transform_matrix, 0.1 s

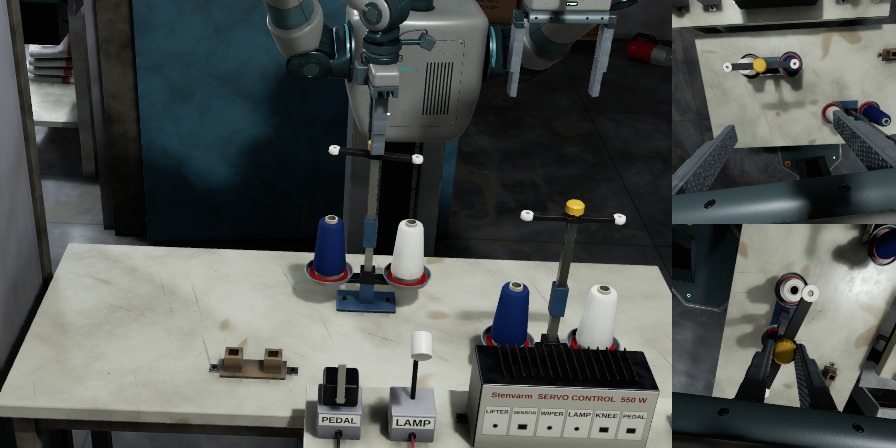R 497 -143 359, 0 0 -100, 100 3 0, 28. L 657 123 538, 0 0 -100, 0 -100 0, 128. Base. Camera 2170 -398 1169, -86 10 -50, 9 100 4
right matrix: -0.027 1.000 0.005 0.497 1.000 0.027 0.002 -0.143 0.002 0.005 -1.000 0.359; gripper: 0.028
left matrix: 1.000 0.000 -0.002 0.657 0.000 -1.000 0.001 0.123 -0.002 -0.001 -1.000 0.538; gripper: 0.128
base: 0.000 0.000 0.000

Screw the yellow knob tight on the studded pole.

right matrix: 0.020 1.000 -0.004 0.498 1.000 -0.020 0.001 -0.143 0.001 -0.004 -1.000 0.360; gripper: 0.019
left matrix: 1.000 0.000 -0.002 0.657 0.000 -1.000 0.002 0.123 -0.002 -0.002 -1.000 0.538
